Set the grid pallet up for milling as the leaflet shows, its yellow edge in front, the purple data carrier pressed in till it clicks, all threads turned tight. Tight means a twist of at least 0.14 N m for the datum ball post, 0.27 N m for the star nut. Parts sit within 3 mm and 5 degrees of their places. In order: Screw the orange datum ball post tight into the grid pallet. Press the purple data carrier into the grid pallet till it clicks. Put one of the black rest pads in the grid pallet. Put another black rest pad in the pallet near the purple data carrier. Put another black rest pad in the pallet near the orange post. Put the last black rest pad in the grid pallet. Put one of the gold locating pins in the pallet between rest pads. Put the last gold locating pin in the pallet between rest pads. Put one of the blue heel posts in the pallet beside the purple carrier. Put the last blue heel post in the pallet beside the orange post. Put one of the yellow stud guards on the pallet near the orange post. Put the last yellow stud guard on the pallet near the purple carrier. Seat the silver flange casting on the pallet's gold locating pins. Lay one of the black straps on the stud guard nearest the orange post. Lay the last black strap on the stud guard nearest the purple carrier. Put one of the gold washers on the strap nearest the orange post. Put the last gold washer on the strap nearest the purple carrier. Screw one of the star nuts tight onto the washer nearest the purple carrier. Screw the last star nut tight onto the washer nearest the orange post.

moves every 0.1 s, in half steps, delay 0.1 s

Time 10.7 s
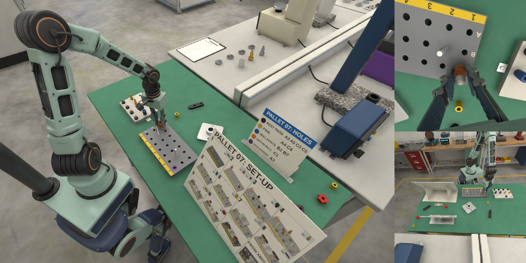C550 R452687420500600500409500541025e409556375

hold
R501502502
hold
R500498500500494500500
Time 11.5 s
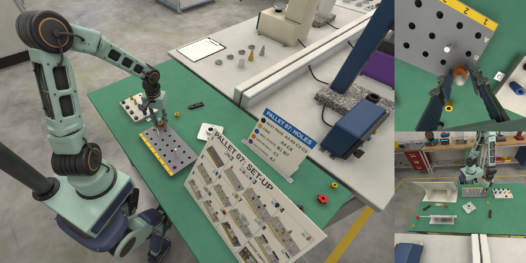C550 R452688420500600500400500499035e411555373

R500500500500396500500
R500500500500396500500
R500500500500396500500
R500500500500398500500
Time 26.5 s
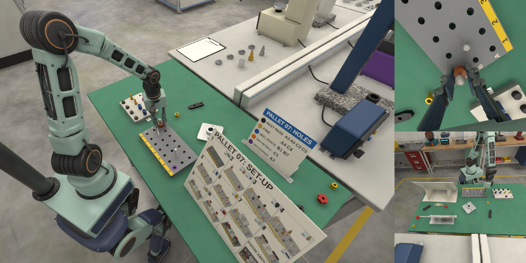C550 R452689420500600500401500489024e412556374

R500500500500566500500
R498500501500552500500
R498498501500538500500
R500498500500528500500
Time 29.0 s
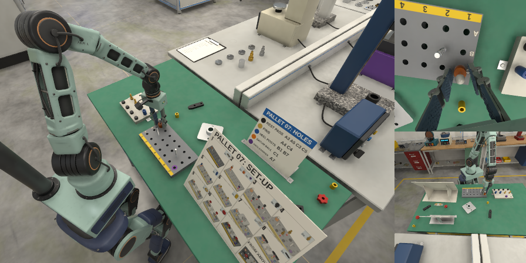C550 R452685420500600500412501547036e408554372

R496410507500492500500
R486408525500470500500
R476418546500444500500
R463440567498424501500
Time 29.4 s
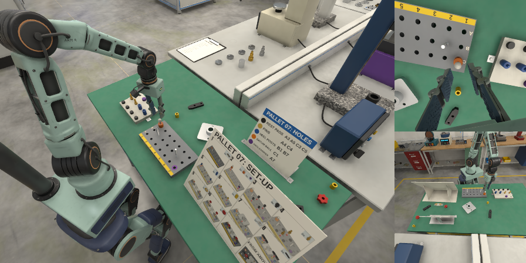C550 R450666424501600501406500533036e407551361

R456460577498414501500
R452478585500410500500
R450490587501408502500
R452504587501410502500
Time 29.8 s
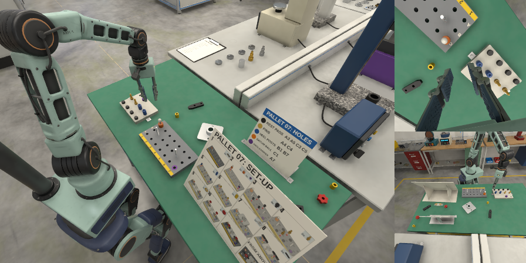C550 R440658441501600500405501470036e405553369

R452516587500410500500
R453530584502410499500
R454542580502408501500
R462556571502410501500
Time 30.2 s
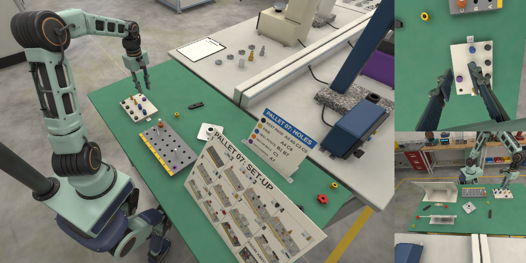C550 R430663459500600499445500417036e405560383

R468568561502412499500
R475580545502424499500
R484588530502440501500
R492578517502466501500
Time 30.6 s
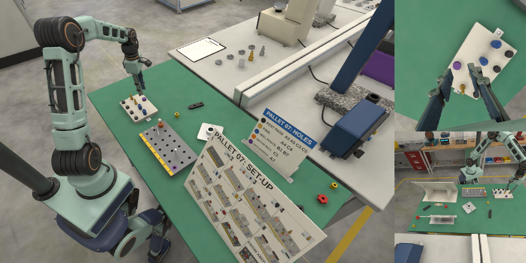C550 R423678471500600499503499400036e407569396

R499554504502488499500
R500532500
R500518500
R500508500
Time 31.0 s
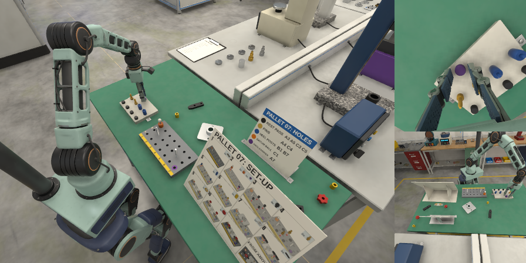C550 R423689472500600500514500401036e407572399

hold
hold
hold
R500500500500500500464
hold
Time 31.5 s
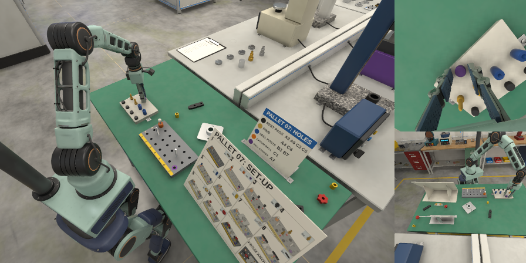C550 R423690472500600500513500401036e407572399

hold
hold
hold
hold
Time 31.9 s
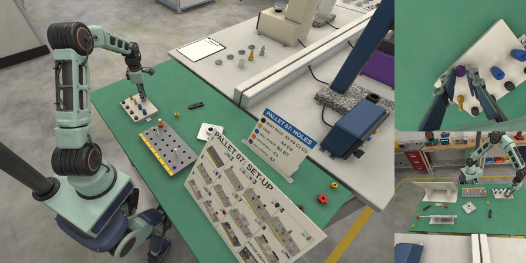C550 R423690472500600500513500401023e407572399

hold
Re484500503
Re470502504
Re466504506
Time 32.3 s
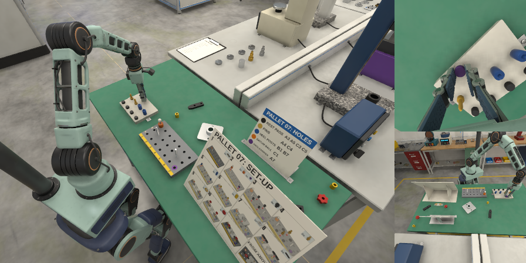C550 R423690472500600500513500401023e404572400

R500498500e468506505
R500478500e478496496
R501454498e491484482
R507426490500496500500
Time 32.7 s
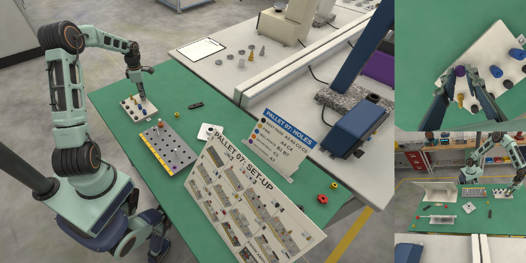C550 R423685472500600500513500401023e400571398

R512412478500490500500
R523412458499484498500
R533422441499478496500
R542434430500474494500
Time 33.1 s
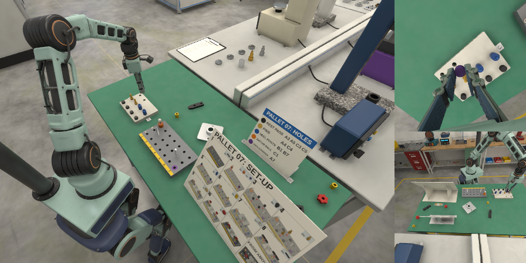C550 R427666463502600501525501403023e402561386

R546444422502472493500
R547454418502472491500
R550460413502472491500
R549466411502472491500
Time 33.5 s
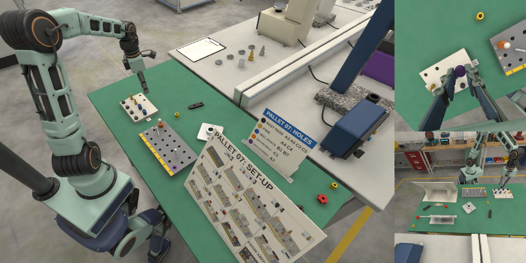C550 R438656446507600505545501411023e405552366

R551470410502472491500
R551474410502472491500
R551476410502474493500
R551480410502474493500
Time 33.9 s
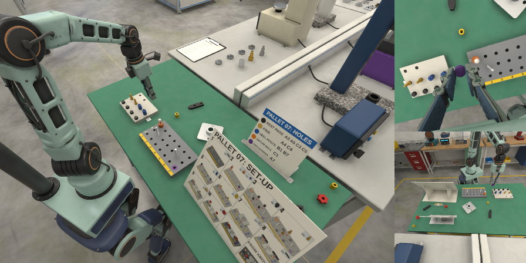C550 R449650426511599510563501422023e408548344

R553482410503472495500
R551482410501474498500
R551484410498478499500e504506428
R544488421498486499500e502508443
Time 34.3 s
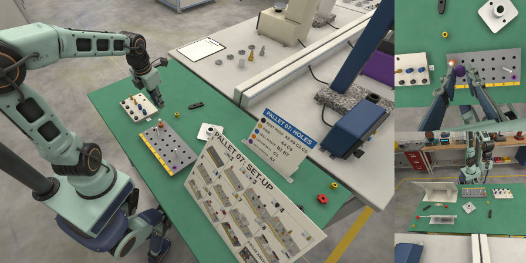C550 R461646407511598514577501436023e409548326

R535490440498492499500
R520494467
hold
hold
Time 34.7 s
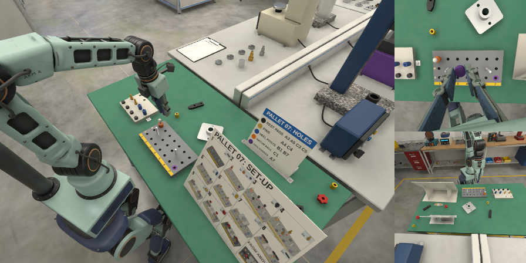C550 R466644398511598514579500439023e409549320

hold
R500500500
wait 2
R500502500
hold
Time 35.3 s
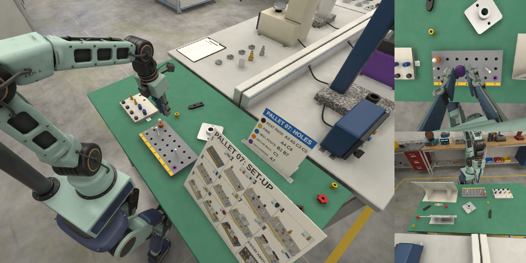C550 R466645398511598514579500439023e409549321

hold
hold
R503514482497502503500
R507528460495504506500
R513542438493508506500
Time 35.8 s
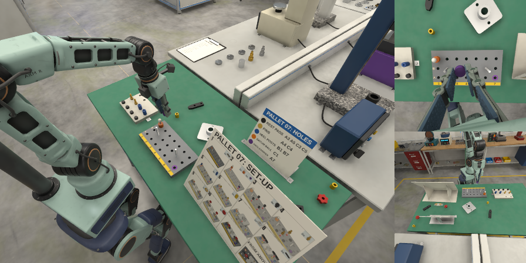C550 R466647396510599512578500438023e409549321

R515548421493512506500
R515552415493514506500
R516554412493516506500
R516558418491516505500e507498509
